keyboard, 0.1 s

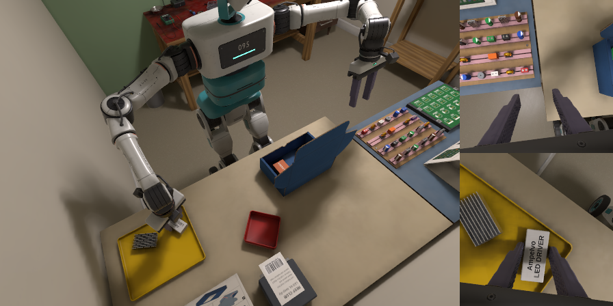R -289 803 295, -14 98 10, 56 0 83, 48. L 438 652 695, 9 98 -15, -87 0 -50, 60. Base. Camera 824, -8 80 59, 99 10 0

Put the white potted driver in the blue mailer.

R> x24
